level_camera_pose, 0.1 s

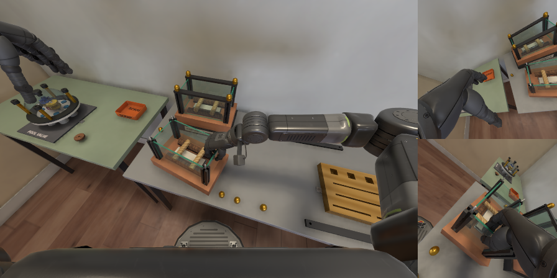R 22 491 294, -2 100 0, -94 -2 33, 5, tips 16 37 125, 22 57 126, 5 55 125, -12 52 122, -27 53 109. L -358 175 302, 0 100 0, 0 0 -100, 96, tips 15 12 123, 21 -106 124, 4 -106 125, -13 -107 122, -28 -104 102. Base. Head 0 51. Camera 648, 0 79 62, 100 0 0
R505623324498600500406498533005t500500500i500500500m500500500r500500500l500500500 L411544325500600500500500400096t500500500i500500500m500500500r500500500l500500500 B500500500 E500500

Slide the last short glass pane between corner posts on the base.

R505622324498600500406498533016t499492500i499509499m500509500r500511500l499511500
